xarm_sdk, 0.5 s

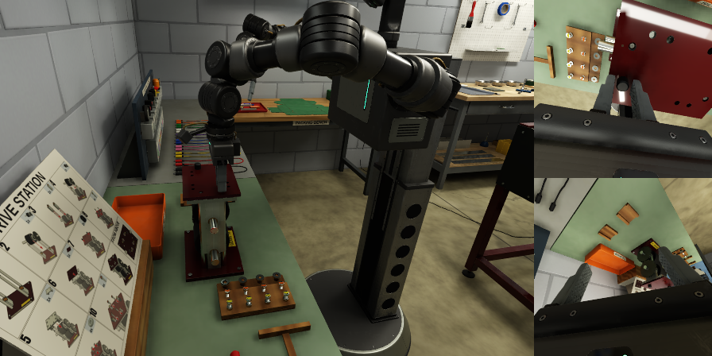R 455 -333 1123, 25 40 -88, -85 53 0, 100. L 585 224 1026, 0 0 -100, 0 -100 0, 25. Camera 667 950 1394, -24 -87 -43, -97 24 4
right.set_servo_cartesian([454.9, -333.3, 1122.6, 179.9, 28.2, -122.3])
right.set_gripper_position(770)
left.set_servo_cartesian([585.2, 224.1, 1025.9, 179.8, -0.1, -0.1])
left.set_gripper_position(192)

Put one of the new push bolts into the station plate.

right.set_servo_cartesian([454.5, -333.2, 1122.5, 179.9, 28.2, -122.3])
left.set_servo_cartesian([584.7, 224.1, 1027.0, 179.8, -0.2, -0.2])
left.set_gripper_position(194)
